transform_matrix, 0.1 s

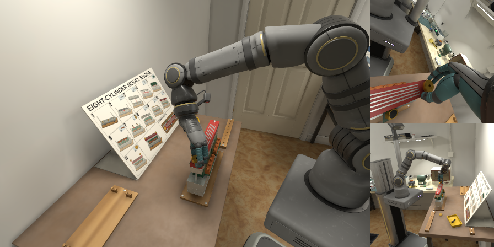R 373 232 171, 1 0 -100, -86 52 -1, 31, tips 12 17 105, 20 61 105, 5 61 105. Base. Camera 151 532 521, 55 -63 -54, -76 -65 -1
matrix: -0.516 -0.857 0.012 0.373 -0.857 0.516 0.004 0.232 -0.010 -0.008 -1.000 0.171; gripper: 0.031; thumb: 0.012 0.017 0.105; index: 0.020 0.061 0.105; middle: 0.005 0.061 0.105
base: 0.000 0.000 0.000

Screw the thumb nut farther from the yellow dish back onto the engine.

matrix: 0.104 -0.995 -0.001 0.373 -0.995 -0.104 0.001 0.232 -0.002 0.001 -1.000 0.170; gripper: 0.021; thumb: 0.012 0.023 0.105; index: 0.020 0.056 0.105; middle: 0.005 0.056 0.105
